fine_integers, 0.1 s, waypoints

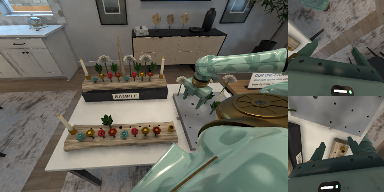R 227 -509 174, 0 0 -100, -99 17 0, 72. L 326 424 309, 0 0 -100, 0 100 0, 110. Base. Head -43 44. Camera 106 -56 605, 52 -49 -70, -68 -73 0
22663,-50871,17400,-20206,24046,-8,7227,32619,42404,30886,11,-31392,38,11000,0,0,0,-7533,7731

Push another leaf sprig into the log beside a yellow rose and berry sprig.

22654,-50878,17461,-20212,24080,-15,7227,32608,42375,30902,13,-31418,11,11000,-2765,-5232,0,-7383,7757
